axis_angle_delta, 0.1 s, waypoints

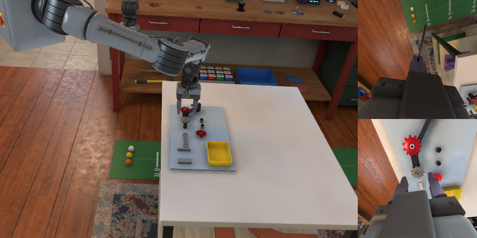R 481 -342 102, 0 0 -100, 81 -59 0, 55. L 568 246 129, 0 0 -100, 47 -88 0, 3. Base. Camera -372 -1293 984, 53 61 -59, 79 -61 7

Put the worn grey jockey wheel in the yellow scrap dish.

right position: 0.0 0.0 0.0; rotation: 0.93 0.01 0.37 0.5
left position: 0.0 0.0 0.0; rotation: -0.03 0.04 1.00 0.7; gripper: 0.0
base: 0.0 0.0 0.0
